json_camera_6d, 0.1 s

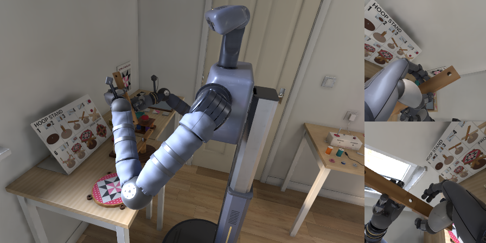R -251 -74 1019, -25 38 -89, -94 12 32, 46, tips 15 16 124, 24 77 125, 6 77 125, -10 40 66, -21 39 59. L -278 -146 971, 24 -50 83, 93 -12 -34, 24, tips 14 -27 124, 23 -66 125, 5 -66 125, -10 -43 56, -22 -42 51. Base. Camera 1650, 8 -88 -48
{"right": {"position": [-0.251, -0.074, 1.019], "rotation": [-0.230, -0.918, -0.324, -0.940, 0.124, 0.318], "gripper": 0.046, "thumb": [0.015, 0.016, 0.124], "index": [0.024, 0.077, 0.125], "middle": [0.006, 0.077, 0.125], "ring": [-0.010, 0.040, 0.066], "little": [-0.021, 0.039, 0.059]}, "left": {"position": [-0.278, -0.146, 0.971], "rotation": [-0.268, -0.859, -0.436, 0.934, -0.120, -0.336], "gripper": 0.024, "thumb": [0.014, -0.027, 0.124], "index": [0.023, -0.066, 0.125], "middle": [0.005, -0.066, 0.125], "ring": [-0.010, -0.043, 0.056], "little": [-0.022, -0.042, 0.051]}, "base": [0.000, 0.000, 0.000]}

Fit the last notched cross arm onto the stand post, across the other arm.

{"right": {"position": [-0.251, -0.074, 1.018], "rotation": [-0.230, -0.917, -0.325, -0.940, 0.123, 0.319], "gripper": 0.046, "thumb": [0.015, 0.016, 0.124], "index": [0.023, 0.077, 0.125], "middle": [0.006, 0.077, 0.125], "ring": [-0.010, 0.040, 0.066], "little": [-0.021, 0.039, 0.059]}, "left": {"position": [-0.278, -0.146, 0.971], "rotation": [-0.267, -0.859, -0.437, 0.934, -0.120, -0.336], "gripper": 0.009, "thumb": [0.017, -0.059, 0.112], "index": [0.021, -0.049, 0.119], "middle": [0.005, -0.049, 0.118], "ring": [-0.010, -0.043, 0.056], "little": [-0.022, -0.042, 0.051]}, "base": [0.000, 0.000, 0.000]}
